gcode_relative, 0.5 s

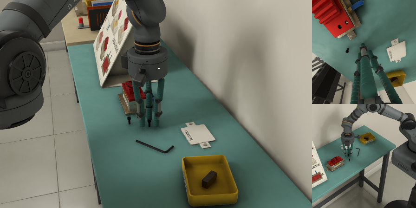R 503 260 23, -1 -1 -100, 97 26 -1, 28. Base. Camera 297 -572 550, 23 84 -49, 96 -27 -2

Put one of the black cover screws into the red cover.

G91 G1 X0.0 Y0.0 Z0.0 A0.0 B0.0 C0.0 S0.0
